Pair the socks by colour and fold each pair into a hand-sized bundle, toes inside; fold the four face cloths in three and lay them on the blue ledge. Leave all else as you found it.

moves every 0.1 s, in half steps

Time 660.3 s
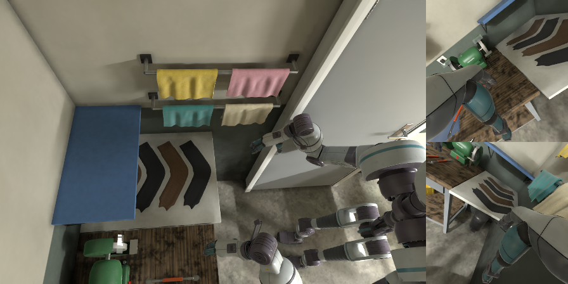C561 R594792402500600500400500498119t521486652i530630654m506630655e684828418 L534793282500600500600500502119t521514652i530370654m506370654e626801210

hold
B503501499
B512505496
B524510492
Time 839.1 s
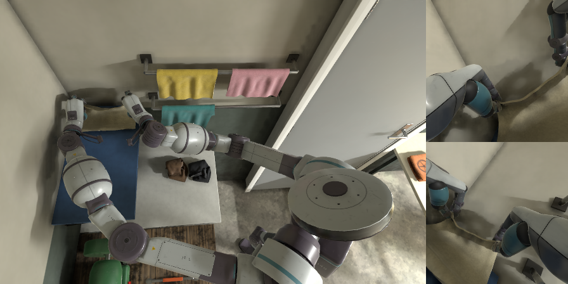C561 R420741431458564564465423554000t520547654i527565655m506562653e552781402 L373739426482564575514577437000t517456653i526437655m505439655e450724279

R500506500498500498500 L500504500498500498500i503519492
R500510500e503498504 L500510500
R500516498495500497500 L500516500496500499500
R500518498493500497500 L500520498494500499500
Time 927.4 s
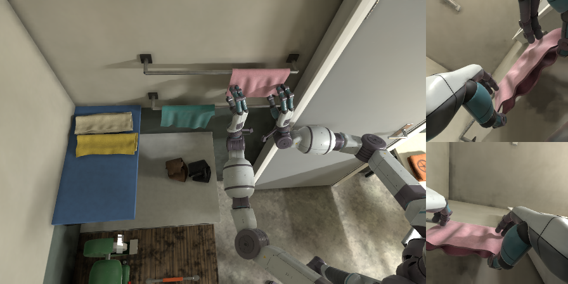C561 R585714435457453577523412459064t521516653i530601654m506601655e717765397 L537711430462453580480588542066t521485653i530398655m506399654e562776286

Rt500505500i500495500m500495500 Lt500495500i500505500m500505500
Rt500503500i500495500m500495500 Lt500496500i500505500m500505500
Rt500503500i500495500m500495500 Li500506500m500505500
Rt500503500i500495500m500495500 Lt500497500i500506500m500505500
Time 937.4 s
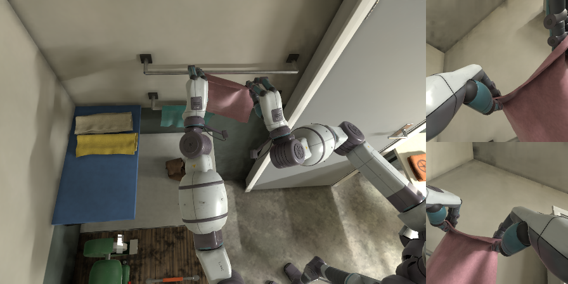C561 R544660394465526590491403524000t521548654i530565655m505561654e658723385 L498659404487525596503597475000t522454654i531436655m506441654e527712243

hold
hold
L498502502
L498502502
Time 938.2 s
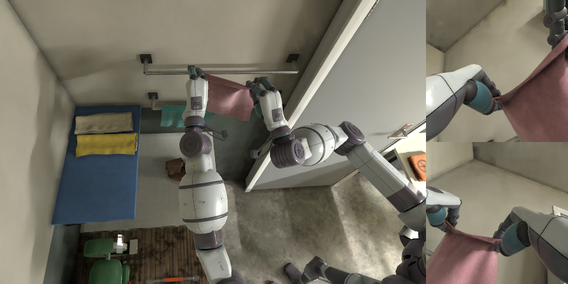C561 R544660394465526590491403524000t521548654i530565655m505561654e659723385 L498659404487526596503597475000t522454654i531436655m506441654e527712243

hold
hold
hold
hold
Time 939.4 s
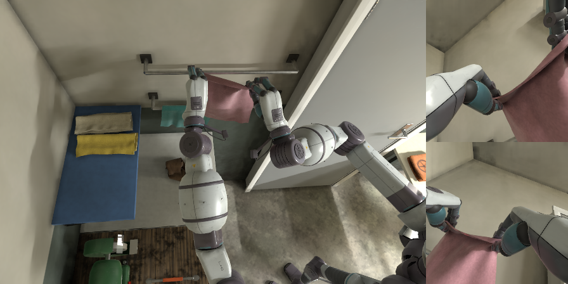C561 R544660394465526590491403524000t521548654i530565655m505561654e659723385 L498659404487526596503597475000t522454654i531436655m506441654e527712243

hold
hold
hold
hold
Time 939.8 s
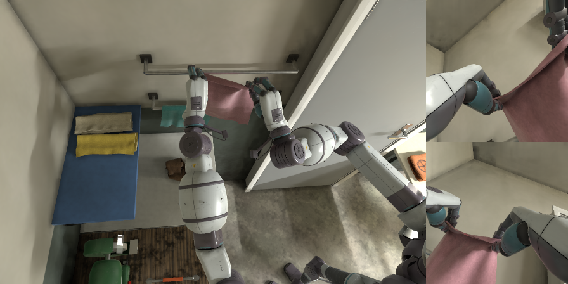C561 R544660394465526590491403524000t521548654i530565655m505561654e659723385 L498659404487526596503597475000t522454654i531436655m506441654e527712243

hold
hold
hold
hold
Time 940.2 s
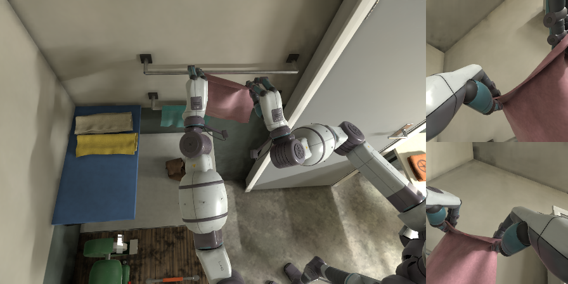C561 R544660394465526590491403524000t521548654i530565655m505561654e659723385 L498659404487526596503597475000t522454654i531436655m506441654e527712243

hold
hold
hold
hold
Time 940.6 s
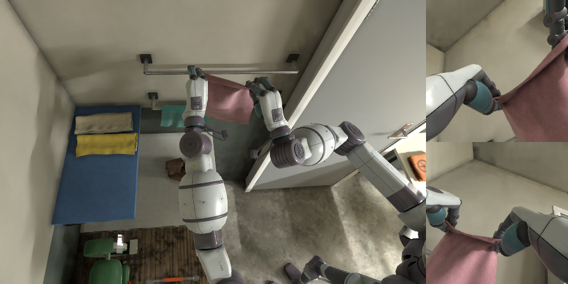C561 R544660394465526590491403524000t521548654i530565655m505561654e659723385 L498659404487526596503597475000t522454654i531436655m506441654e527712243

hold
hold
hold
hold
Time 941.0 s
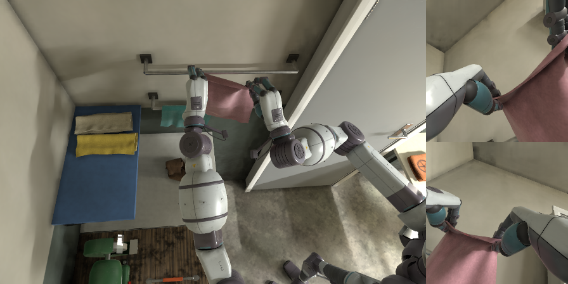C561 R544660394465526590491403524000t521548654i530565655m505561654e659723385 L498659404487526596503597475000t522454654i531436655m506441654e527712243

hold
hold
B506499506
B517497517
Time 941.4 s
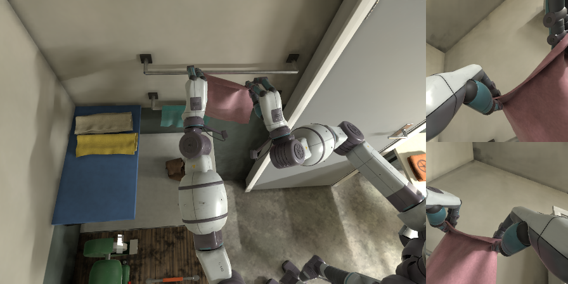C561 R544660393465526590491403524000t521548654i530565655m505561654e658723385 L497659404487526596503597475000t522454654i531436655m506441654e527712243

B529496530
B541495542
B551494551
L487508506500502498500 B558493559
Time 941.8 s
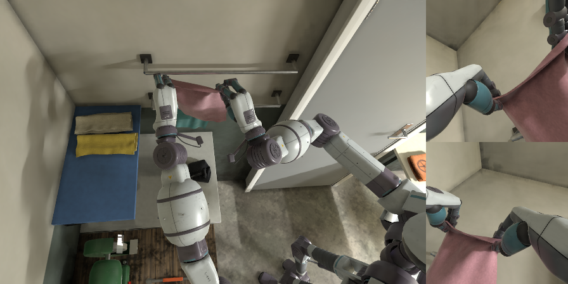C561 R514660388453526584487403523000t521548654i530565655m505561654e633723394 L466659392474526593507597475000t522454654i531436655m506441654e519712238

B563493564
B566493567
B566493567
B563493566
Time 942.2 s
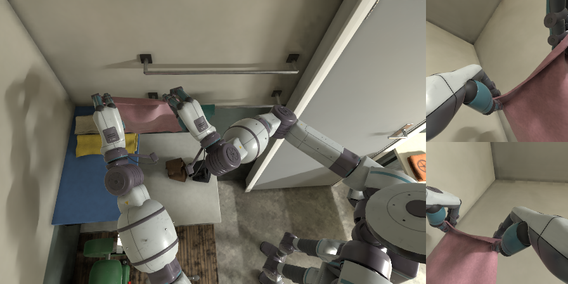C561 R473660374438526574483403520000t522548654i530565655m505561654e589723402 L425659368457526586512597477000t521454654i531436655m506441654e508712227

B559493561
B553494554
B544494545
B533495534
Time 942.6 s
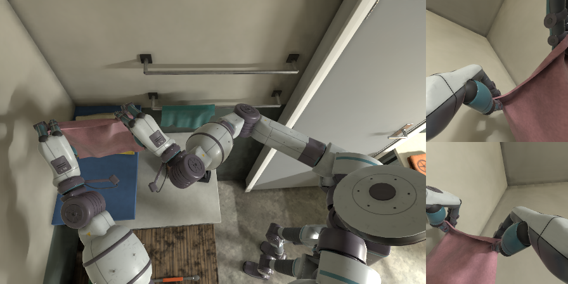C561 R442661357427526564480403517000t522548654i530565655m505560654e551723402 L396660345445526579515597479000t521454654i531436655m506441654e500711217

B521497522
B509499510
hold
hold
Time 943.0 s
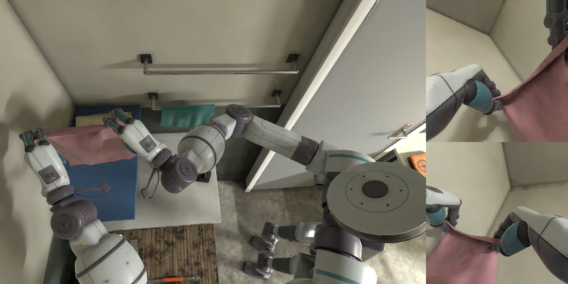C561 R438661353426526562480403516000t522548654i530565655m505560654e542723401 L392660339442526578516597480000t521454654i531436655m506441654e498711214

hold
hold
hold
hold
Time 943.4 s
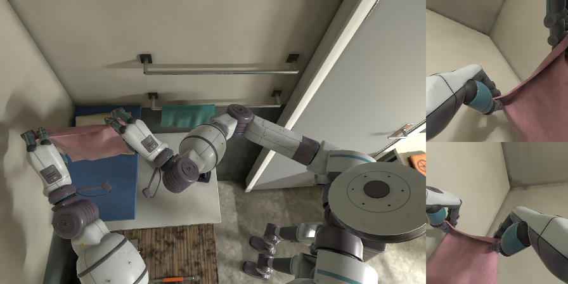C561 R438661353425526561480403516000t522548654i530565655m505560654e542723402 L393660340442526577516597479000t521454654i531436655m506441654e498712214

hold
hold
hold
hold
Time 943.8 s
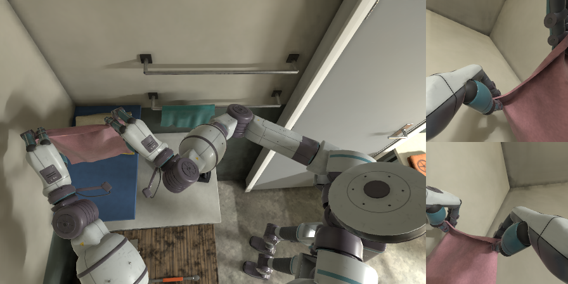C561 R439660353425526561480403516000t522548654i530565655m505560654e542723402 L393659339442526578516597480000t521454654i531436655m506441654e498711214

L498502500
hold
hold
hold
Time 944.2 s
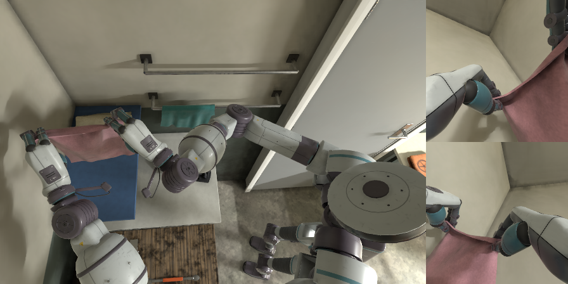C561 R438661353425526561480403516000t522548654i530565655m505560654e542723402 L392659339442526577516597480000t521454654i531436655m506441654e498712214

hold
hold
hold
hold
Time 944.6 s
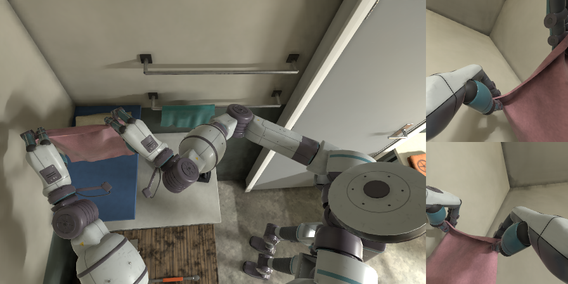C561 R439660353425526561480403516000t522548654i530565655m505560654e542723402 L393659339442526577516597480000t521454654i531436655m506441654e498711214

hold
hold
hold
hold
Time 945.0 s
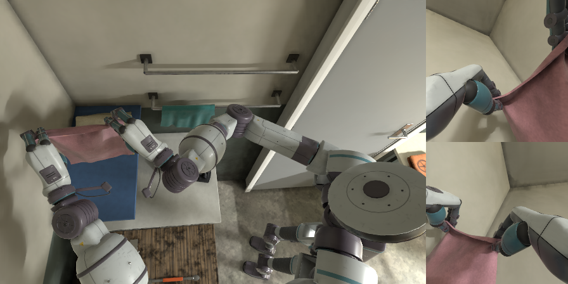C561 R439660353425526561480403516000t522548654i530565655m505560654e542723402 L393659339442526577516597480000t521454654i531436655m506441654e498712214

hold
hold
hold
hold
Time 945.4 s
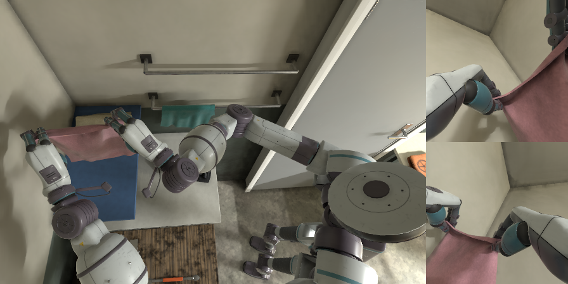C561 R439660353425526561480403516000t522548654i530565655m505560654e542723402 L393659339442526577516597480000t521454654i531436655m506441654e498712214

hold
hold
hold
hold
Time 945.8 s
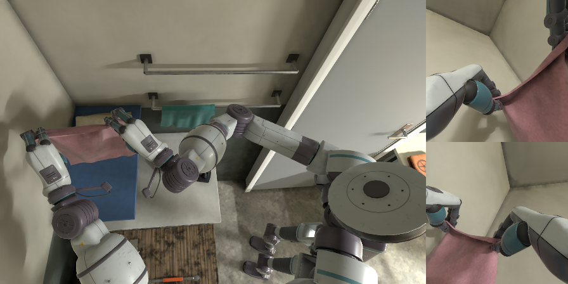C561 R439660353425526561480403516000t522548654i530565655m505560654e542723402 L393659339442526577516597480000t521454654i531436655m506441654e498711214

hold
hold
hold
hold
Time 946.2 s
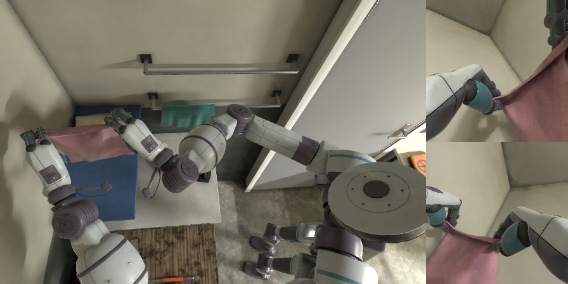C561 R439660353425526561480403516000t522548654i530565655m505560654e542723402 L393659339442526577516597480000t521454654i531436655m506441654e498711214

hold
hold
hold
hold
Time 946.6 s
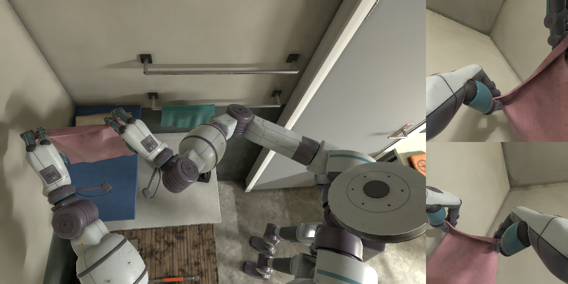C561 R439660353425526561480403516000t522548654i530565655m505560654e542723402 L393659339442526577516597480000t521454654i531436655m506441654e498711214

hold
hold
hold
hold
R496504503 L497504505500502500500
